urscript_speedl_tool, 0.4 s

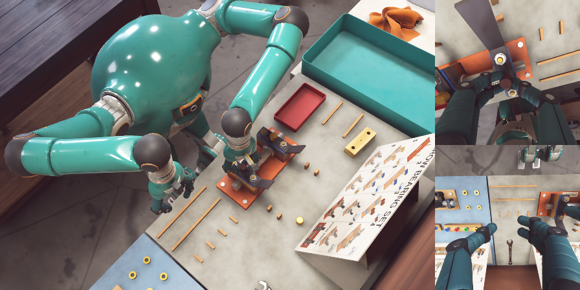R -202 949 400, 0 100 0, 64 0 77, 35, tips 0 -27 145, 12 25 146, -12 25 146. L -47 1097 552, 0 100 0, -89 0 -45, 11, tips 0 15 145, 12 -15 146, -12 -12 146. Base. Camera 1209, -9 86 49, 99 11 0

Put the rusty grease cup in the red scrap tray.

speedl(in_tool([0.000, 0.000, 0.000, 0.00, 0.00, 0.00]), a=5) # right
rq_move(184) # right
set_thumb([0.000, 0.000, 0.000]) # right
set_index([0.000, 0.000, 0.000]) # right
set_middle([0.000, 0.000, 0.000]) # right
speedl(in_tool([0.000, 0.000, -0.036, 0.00, 0.00, 0.00]), a=5) # left
rq_move(255) # left
set_thumb([0.000, 0.000, 0.000]) # left
set_index([0.000, 0.000, 0.000]) # left
set_middle([0.000, 0.000, 0.000]) # left
set_base([0.000, 0.000, 0.000])
